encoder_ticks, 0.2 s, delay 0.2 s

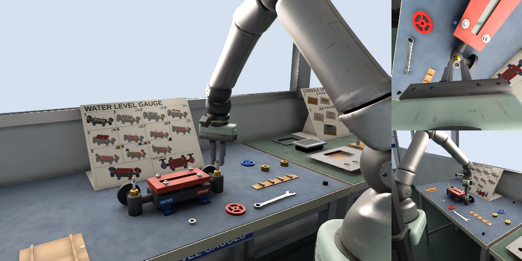R joints 31 31 -24 108 18 45 43, 357 -377 953, 0 0 -100, 95 -30 0, 17. Torso joints 545. Camera 321 472 1262, 12 -96 -24, -99 -12 0
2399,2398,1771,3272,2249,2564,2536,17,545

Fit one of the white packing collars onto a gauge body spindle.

2401,2398,1771,3274,2249,2561,2534,9,545
